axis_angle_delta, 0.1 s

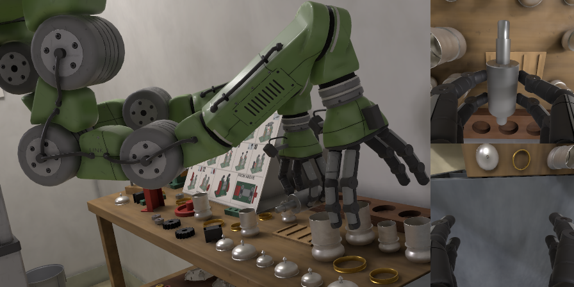R 381 -500 183, 14 -15 -98, 99 1 14, 126, tips 18 -74 147, 18 74 147, -18 74 147, -18 -74 147. L 521 -153 92, 0 1 -100, -1 100 1, 36, tips 19 26 145, 18 -26 146, -18 -26 146, -18 26 146. Base. Camera -187 -1066 430, 48 86 -16, 85 -50 -17

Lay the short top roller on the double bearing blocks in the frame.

right position: -0.1 0.1 0.1; rotation: -0.84 -0.55 0.00 0.1; index: 0.0 0.0 0.0; middle: 0.0 0.0 0.0; ring: 0.0 0.0 0.0
left position: 0.6 3.8 1.4; rotation: 0.01 0.01 -1.00 6.0; gripper: 2.1; thumb: 0.0 -3.4 -1.7; index: 0.0 4.9 -2.9; middle: 0.0 4.7 -2.7; ring: 0.0 -4.7 -2.8
base: 0.0 0.0 0.0
